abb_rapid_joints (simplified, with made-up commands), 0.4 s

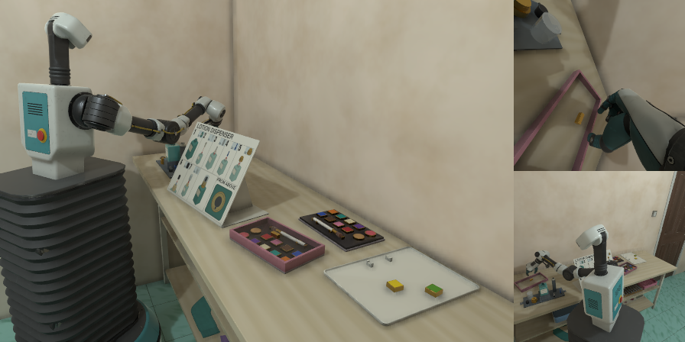R joints 70 -4 47 26 -76 -77, 759 -118 94, 42 -12 -90, 29 96 1, 27, tips 15 18 124, 15 76 125, 7 43 74, -10 40 66, -22 39 60. Torso joints 256. Base. Camera -769 -1240 534, 83 48 -30, 50 -87 1
MoveAbsJ [70.5,-3.9,46.9,26.2,-75.6,-77.2], v10, fine, tool0;
g_MoveTo 26.9;
Set_thumb [15.1,17.7,124.4];
Set_index [15.2,76.0,125.3];
Set_middle [6.5,43.2,74.1];
Set_ring [-9.5,40.4,65.6];
Set_little [-21.7,39.1,59.5];
Set_torso [255.7];
Set_base [0.0,0.0,0.0];

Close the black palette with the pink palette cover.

MoveAbsJ [69.8,-4.2,42.4,28.1,-71.4,-84.3], v100, fine, tool0;
Set_thumb [15.2,18.0,124.3];
Set_middle [6.5,43.5,73.5];
Set_ring [-9.5,40.4,65.7];
Set_little [-21.5,39.2,59.2];
Set_base [0.0,-0.1,0.0];
